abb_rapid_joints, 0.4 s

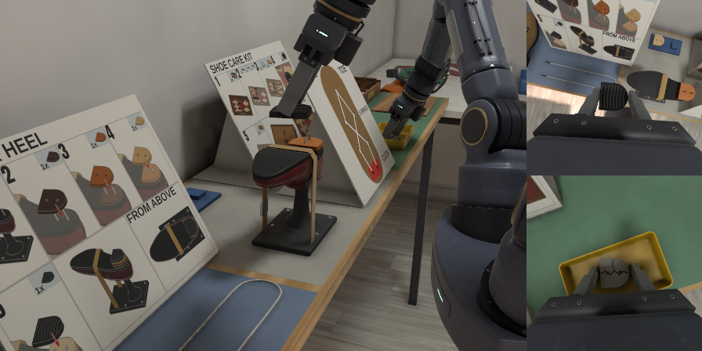R joints 61 23 -25 92 46 39 -86, 222 -695 20, 39 -21 -90, -48 -88 0, 62. L joints 61 -12 84 102 -15 63 19, 412 127 298, 44 -4 -90, -11 -99 0, 52. Torso joints 480. Camera 333 910 479, 14 -93 -35, -99 -15 0
T_ROB_R: MoveAbsJ [61.1,23.3,-24.6,91.7,46.4,39.1,-86.1], vmax, fine, tool0;
T_ROB_R: g_MoveTo 61.9;
T_ROB_L: MoveAbsJ [60.7,-11.7,83.6,101.6,-15.1,62.6,18.5], vmax, fine, tool0;
T_ROB_L: g_MoveTo 51.9;
Set_torso [479.7];

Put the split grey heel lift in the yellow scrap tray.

T_ROB_R: MoveAbsJ [59.7,21.3,-25.8,91.4,44.0,40.7,-83.4], vmax, fine, tool0;
T_ROB_R: g_MoveTo 67.9;
T_ROB_L: MoveAbsJ [60.5,-11.7,83.4,101.6,-15.2,62.6,18.5], vmax, fine, tool0;
T_ROB_L: g_MoveTo 42.1;
